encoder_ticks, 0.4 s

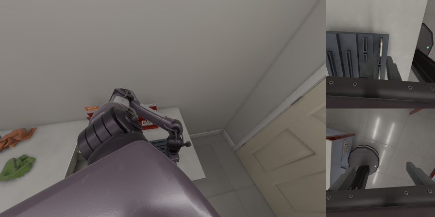R joints -20 125 24 122 -71 28 140, 393 -319 446, 0 0 -100, 0 -100 0, 110. L joints 25 65 -66 117 -64 -38 -77, 277 249 124, 1 0 -100, -42 -91 0, 24. Torso joints 928. Base. Head 57 46. Camera 91 70 840, 38 58 -72, 84 -55 0
1826,3472,2317,3433,1238,2363,3637,110,2332,2785,1293,3383,1317,1617,1174,24,928,0,0,2048,2696,2576

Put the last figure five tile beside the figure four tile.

1829,3470,2317,3436,1235,2362,3638,110,2331,2786,1293,3386,1319,1616,1174,24,928,1,0,2048,2695,2576
